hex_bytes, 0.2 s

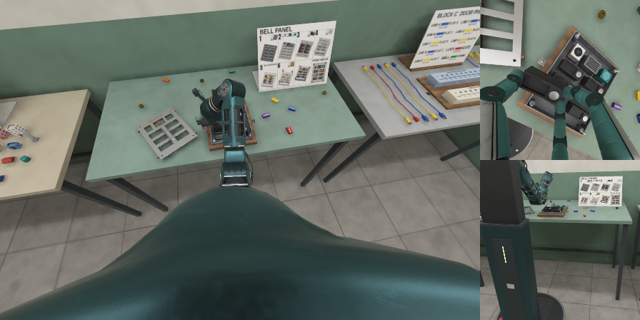R -110 593 525, -8 90 43, 96 -5 29, 50, tips 0 -73 154, 11 7 154, -12 7 153. Base. Head -7 62. Camera 1572, 0 88 47, 100 0 0

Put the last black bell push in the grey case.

800800800800800800C3880080080080080080080080080075A800802800800
